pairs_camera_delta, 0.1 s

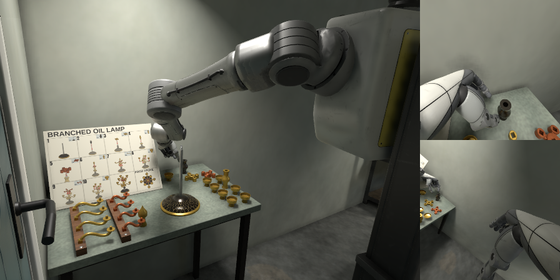R 439 -257 1144, 1 95 30, -55 -25 80, 104, tips 9 -10 133, 25 112 135, 7 113 135, -11 113 131. L -164 89 1284, 44 77 47, 54 19 -82, 27, tips 14 -21 134, 16 -80 135, 7 -47 80, -11 -43 71. Base. Camera 543, 5 -96 -28

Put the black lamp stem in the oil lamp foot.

R: ring ring_x=+0 ring_y=+0 ring_z=+0 | L: position x=+7 y=+6 z=+5 grip=-5 thumb thumb_x=+1 thumb_y=-5 thumb_z=+0 index index_x=+0 index_y=+5 index_z=+0 middle middle_x=+0 middle_y=+0 middle_z=+0 ring ring_x=+0 ring_y=+0 ring_z=+0 | base forward=+0 left=+0 turn_left=+0.0
